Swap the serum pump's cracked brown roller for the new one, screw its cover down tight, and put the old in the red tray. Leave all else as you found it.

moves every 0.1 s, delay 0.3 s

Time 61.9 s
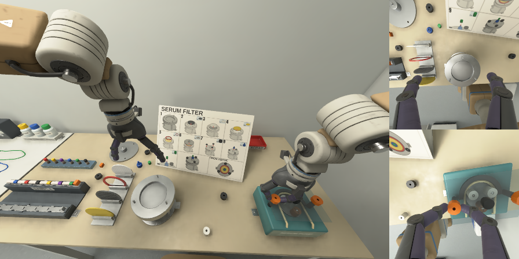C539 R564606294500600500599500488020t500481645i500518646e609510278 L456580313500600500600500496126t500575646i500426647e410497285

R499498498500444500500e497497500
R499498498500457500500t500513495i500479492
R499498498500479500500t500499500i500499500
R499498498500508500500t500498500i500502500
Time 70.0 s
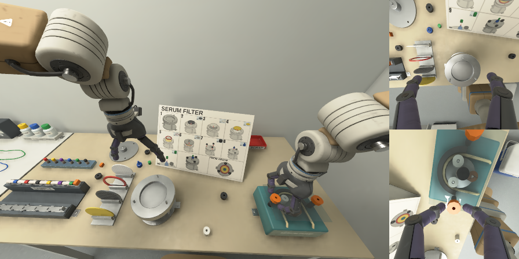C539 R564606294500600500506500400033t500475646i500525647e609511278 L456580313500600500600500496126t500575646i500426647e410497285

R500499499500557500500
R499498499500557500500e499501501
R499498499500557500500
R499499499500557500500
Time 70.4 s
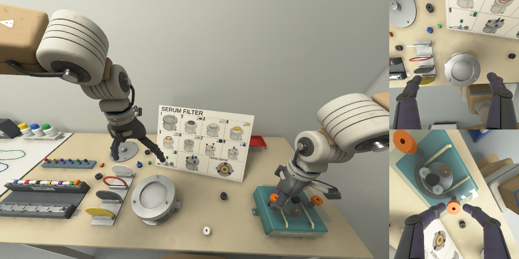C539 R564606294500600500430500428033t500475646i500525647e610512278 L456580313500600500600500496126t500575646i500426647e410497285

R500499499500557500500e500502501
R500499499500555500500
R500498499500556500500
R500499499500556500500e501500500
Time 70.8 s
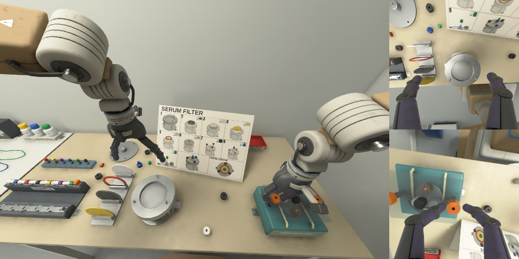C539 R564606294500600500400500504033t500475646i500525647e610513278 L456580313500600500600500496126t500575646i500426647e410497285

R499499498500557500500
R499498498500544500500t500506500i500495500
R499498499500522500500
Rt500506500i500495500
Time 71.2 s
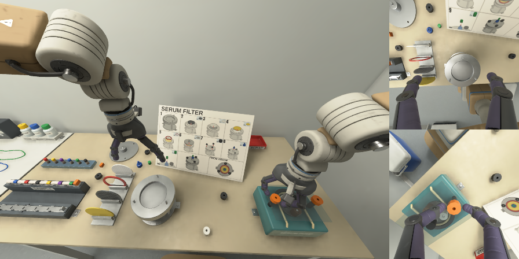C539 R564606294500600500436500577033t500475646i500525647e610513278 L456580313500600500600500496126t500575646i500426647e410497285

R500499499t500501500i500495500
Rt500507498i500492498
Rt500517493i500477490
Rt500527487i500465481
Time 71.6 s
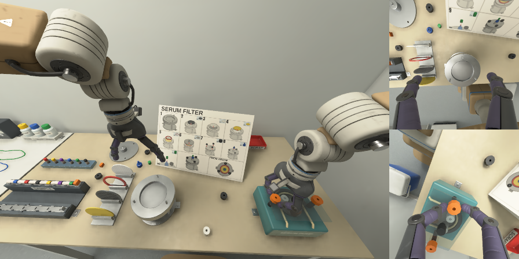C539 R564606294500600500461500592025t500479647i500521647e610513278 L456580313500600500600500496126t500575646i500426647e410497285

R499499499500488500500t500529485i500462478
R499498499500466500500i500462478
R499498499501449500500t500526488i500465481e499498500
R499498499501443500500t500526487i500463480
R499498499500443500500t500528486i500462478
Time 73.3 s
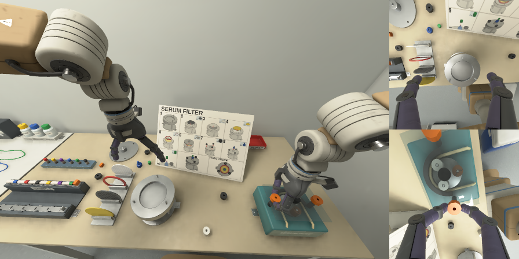C539 R564606294500600500478500402021t500482646i500519646e609511278 L456580313500600500600500496126t500575646i500426647e410497285

R499498498500444500500
R499498498500443500500
R499498498500444500500
R499498498500444500500e497497500
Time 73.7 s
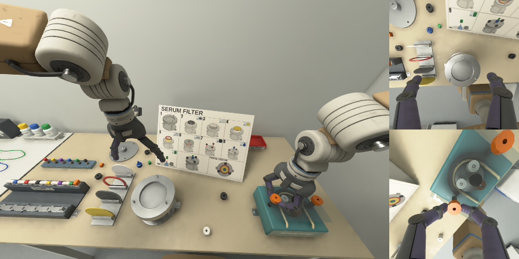C539 R564606294500600500558500419021t500482646i500519646e609510277 L456580313500600500600500496126t500575646i500426647e410497285

R499498498500443500500
R499498498500444500500
R499498498500444500500e498498500
R500498498500444500500
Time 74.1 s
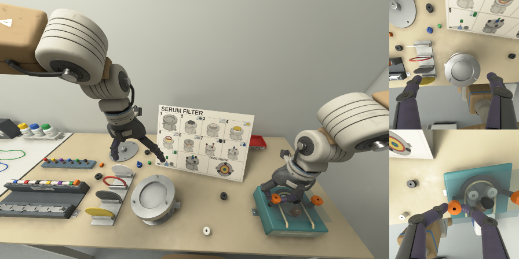C539 R564606294500600500599500489021t500482646i500519646e608509277 L456580313500600500600500496126t500575646i500426647e410497285

R500498498500445500500
R500498499500456500500t500514494i500479491
R500498499500478500500t500501500i500499500
R500498499500507500500t500498500i500502500e498498500
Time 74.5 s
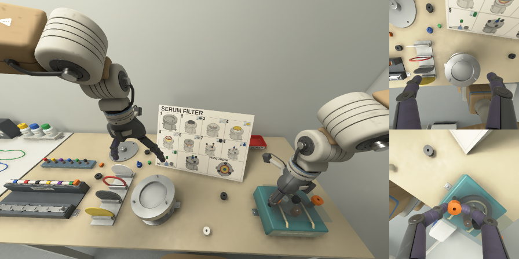C539 R564605294500600500575500566020t500482646i500519646e608508277 L456580313500600500600500496126t500575646i500426647e410497285

R500499499500534500500t500496500i500504500
R499499499501551500500t500496500i500504500
R499499499501556500500t500497500i500503500
R500498499500556500500t500497500i500501500e499501501
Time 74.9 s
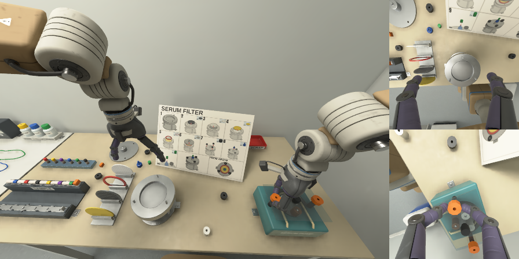C539 R564605294500600500549500587024t500480646i500521647e608508277 L456580313500600500600500496126t500575646i500426647e410497285

R500498499500556500500
R499499499500556500500
R499499499500556500500e500502502
R500499499500556500500i500501500
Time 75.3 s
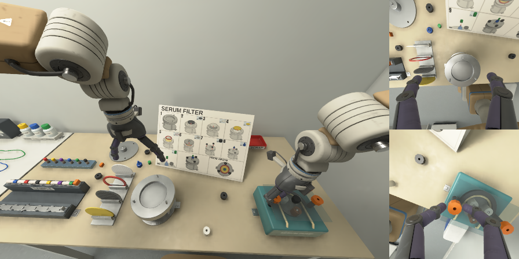C539 R564605294500600500597500526032t500476646i500524646e608509277 L456580313500600500600500496126t500575646i500426647e410497285

R500499498500556500500
R500499498500556500500e499502501
R499498499500557500500
R499498499500556500500
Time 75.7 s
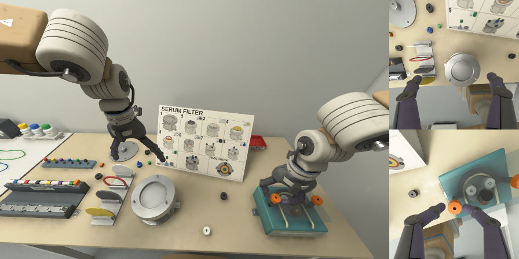C539 R564606294500600500584500446033t500475646i500525646e609510278 L456580313500600500600500496126t500575646i500426647e410497285

R500499499500557500500e500502501
R500499499500556500500
R499499499500557500500
R499499499500556500500
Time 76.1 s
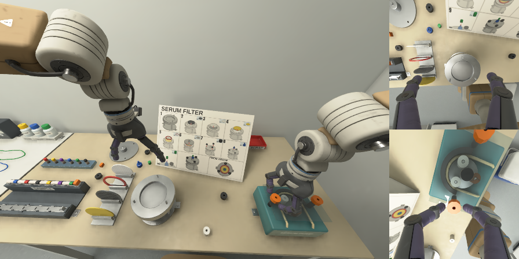C539 R564606294500600500516500401034t500475646i500525647e609511278 L456580313500600500600500496126t500575646i500426647e410497285

R500499499500556500500e499501501
R500498499500555500500
R499498499500555500500
R499499499500544500500t500505500i500495500
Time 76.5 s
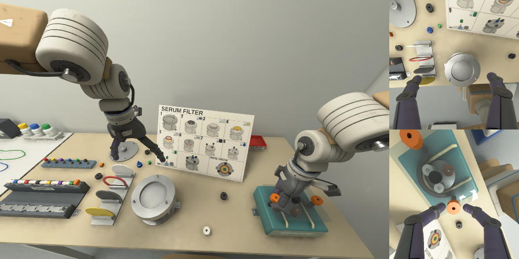C539 R564606294500600500438500422034t500475646i500525647e610512278 L456580313500600500600500496126t500575646i500426647e410497285

R500499499500523500500
Rt500505500i500495500
Rt500499500i500495500
Rt500499500i500495500
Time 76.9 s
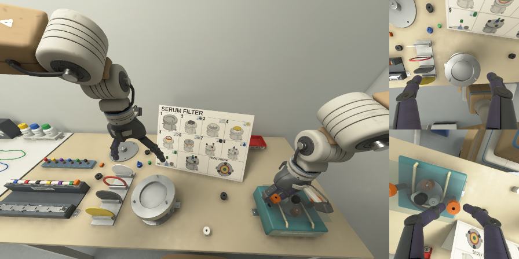C539 R564606294500600500401500487032t500476646i500525647e610512278 L456580313500600500600500496126t500575646i500426647e410497285

Rt500507498i500493498
Rt500518493i500478490
R500499499500488500500t500527488i500465481e498497500
R499498499500465500500t500528486i500463478
R499498499500450500500i500463479
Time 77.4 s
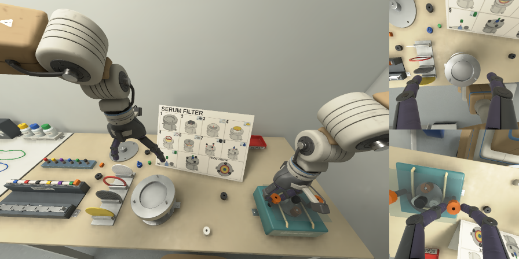C539 R564606294500600500400500492025t500478646i500519647e610513278 L456580313500600500600500496126t500575646i500426647e410497285

R499498499500445500500t500527487
R499498499501444500500e498497500
R499498498501443500500
R499498498500444500500
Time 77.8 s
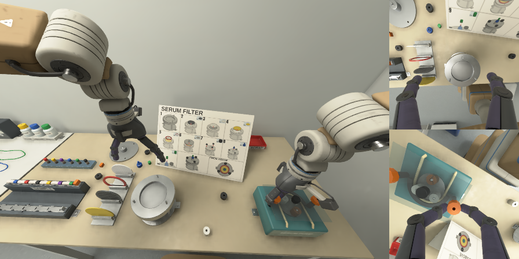C539 R564606294500600500413500451021t500481645i500518646e610512278 L456580313500600500600500496126t500575646i500426647e410497285

R499498499500444500500e498498500
R499498499500443500500
R499498499501443500500
R499498499501443500500
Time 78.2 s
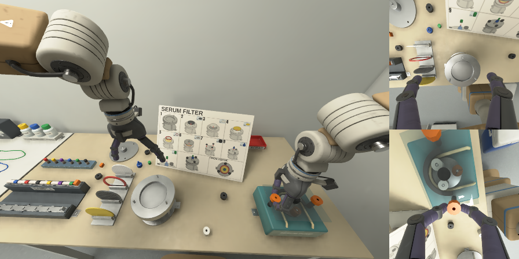C539 R564606294500600500478500402020t500481645i500518646e609511278 L456580313500600500600500496126t500575646i500426647e410497285

R499498499500444500500e497496500
R499498499500445500500
R499498499501444500500
R499498498501443500500
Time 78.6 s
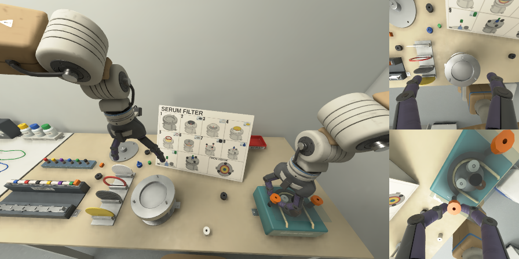C539 R564606294500600500559500419020t500481645i500518646e609511278 L456580313500600500600500496126t500575646i500426647e410497285

R499498498500444500500e497497500
R499498499500444500500
R499498499500444500500
R499497498500443500500
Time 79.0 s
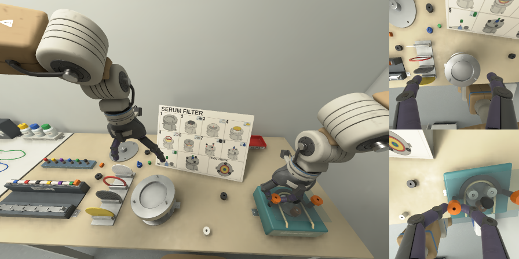C539 R564606294500600500599500489020t500481645i500518646e609510277 L456580313500600500600500496126t500575646i500426647e410497285

R499496499500444500500e497496499
R499496499500457500500
R499497499500479500500
R500498499
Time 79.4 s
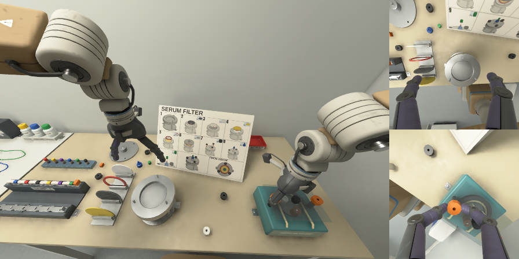C539 R564606294500600500575500567020t500481645i500518646e608509277 L456580313500600500600500496126t500575646i500426647e410497285

hold
hold
R500492499500504500500
R502485499500509500500
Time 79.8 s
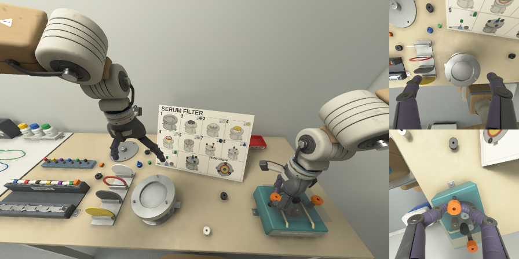C539 R564605294500600500543500590020t500481645i500518646e608507277 L456580313500600500600500496126t500575646i500426647e410497285

R514480500500519500500
R527480501500528500500
R540487503500533499500
R549494504500534499500e529507474
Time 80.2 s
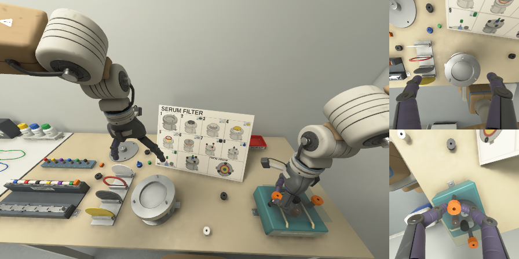C539 R565602294500600500548500588020t500481645i500518646e609506275 L456580313500600500600500496126t500575646i500426647e410497285

R551498504500533500500e526510475
R551498504500533499500
R551499504500533499500
R552500505500534499500
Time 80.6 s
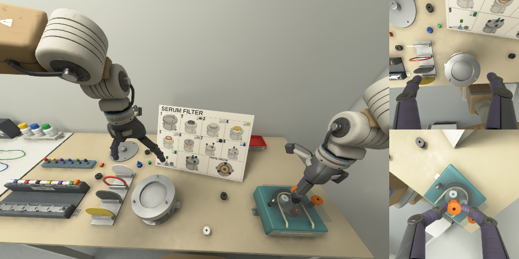C539 R581596296500600500582500557020t500481645i500518646e620507264 L456580313500600500600500496126t500575646i500426647e410497285

R551504505500534499500
R549511504500534498500
R540524503500533498500
R528535502501532498500
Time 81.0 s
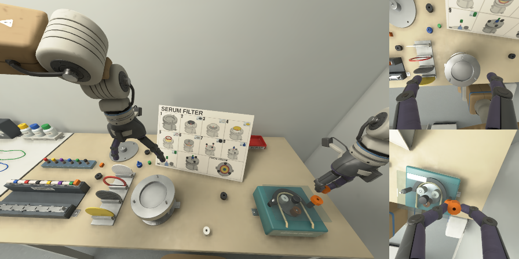C539 R603597298499600500599501511020t500481645i500518646e630513254 L456580313500600500600500496126t500575646i500426647e410497285

R516543501501533498500
R506545500501533499500e503527508
R501542500501533499500e501527510
R500536500501533499500e501524507
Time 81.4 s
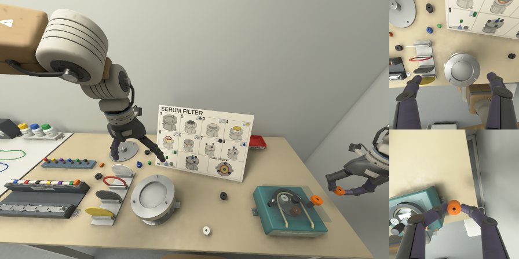C539 R620607300499600500592501462020t500481645i500518646e635521251 L456580313500600500600500496126t500575646i500426647e410497285

R499528499501531500500e498519508
R498522499501527500500e498515506
R499513499501516500500e498510504
R499508499t500520491i500470485
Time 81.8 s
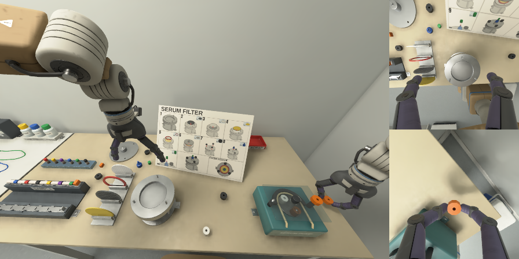C539 R622625300500600500563500423020t500481645i500518646e636532254 L456580313500600500600500496126t500575646i500426647e410497285

R499502500t500507498i500489497
Rt500499500i500501500
Rt500497500i500503500
Rt500495500i500505500
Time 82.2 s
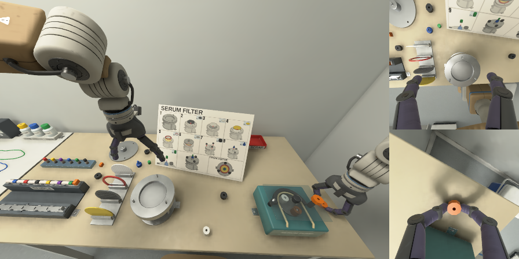C539 R622632300500600500541500409020t500481645i500518646e636536255 L456579313500600500600500496126t500575646i500426647e410497285

Rt500493500i500508500
hold
Ri500504500
R499497499
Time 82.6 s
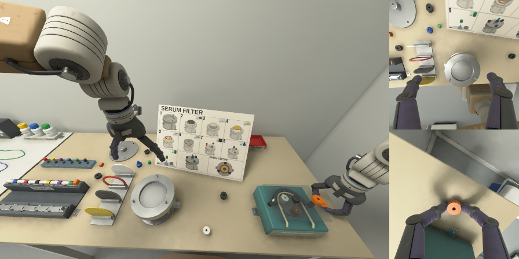C539 R622632300500600500541500409027t500478646i500521646e636536255 L456579313500600500600500496126t500575646i500426647e410497285

R499491499
R499483499500503500500
R499476499500518500500
R499473498500535500500
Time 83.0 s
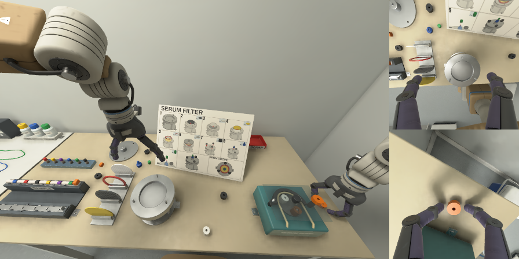C539 R622632300500600500541500409039t500472646i500528646e636536255 L456579313500600500600500496126t500575646i500426647e410497285

R498471499499546500500
R499471499499552500500
R499471499500554500500e498485500
R498471499500554500500e496480502
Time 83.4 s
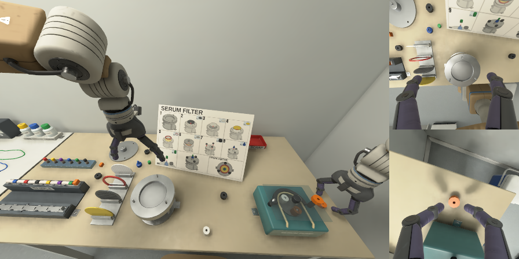C539 R622624300500600501516501401039t500472646i500528646e637534252 L456579313500600500600500496126t500575646i500426647e410497285

R497471499499553500500e496481502
R496472498499554500500e496485502
R493472497500555500500e495482501
R489474496500554500500e494480501
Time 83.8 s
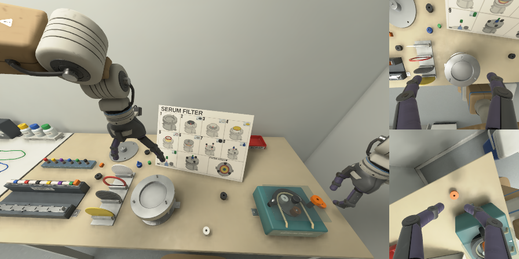C539 R622612300500600501441501419039t500472646i500528646e637529251 L456580313500600500600500496126t500575646i500426647e410497285

R484478495499553500500e494482502
R479481494499554501500e494485503
R476487493500554501500e495489503
R474493492500554500500e494488504
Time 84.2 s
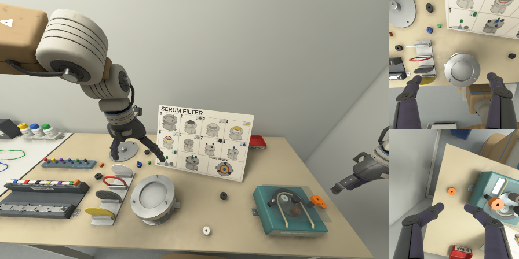C539 R619601299500600501401500487039t500472646i500528646e635521250 L456580313500600500600500496126t500575646i500426647e410497285

R473497491500555500500e494490506
R473499492500554501500e494494508
R473502492500555501500e495498509
R475504492500552501500e495499510
